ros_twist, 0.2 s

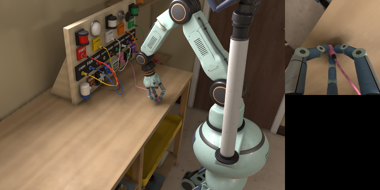R 337 -124 28, -32 -7 -94, 93 19 -33, 11, tips 0 -16 145, 11 5 144, -11 6 144. Base. Camera -103 1043 877, 34 -76 -56, -90 -44 4

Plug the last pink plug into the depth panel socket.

twist: {linear: {x: 0.015, y: -0.004, z: 0.126}, angular: {x: -0.08, y: -0.20, z: -0.25}}
gripper: {position: 0.000}
thumb: {thumb_x: 0.000, thumb_y: 0.005, thumb_z: 0.001}
index: {index_x: -0.012, index_y: -0.006, index_z: -0.009}
middle: {middle_x: 0.012, middle_y: -0.004, middle_z: -0.009}
cmd_vel: {linear: {x: 0.000, y: 0.000}, angular: {z: 0.00}}
